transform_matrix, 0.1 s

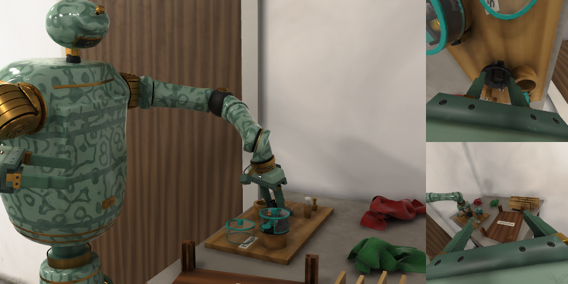R 318 -367 319, 79 57 -20, 58 -81 -4, 110. L 557 242 81, 18 25 -95, -81 58 0, 48. Base. Camera 891 -1030 544, -37 90 -20, 93 38 -2
right matrix: 0.183 0.579 0.794 0.318 0.084 -0.814 0.575 -0.367 0.980 -0.039 -0.197 0.319; gripper: 0.110
left matrix: -0.556 -0.811 0.181 0.557 -0.773 0.585 0.246 0.242 -0.306 -0.003 -0.952 0.081; gripper: 0.048
base: 0.000 0.000 0.000

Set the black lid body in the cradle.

left matrix: -0.556 -0.811 0.183 0.558 -0.773 0.585 0.246 0.243 -0.306 -0.004 -0.952 0.077
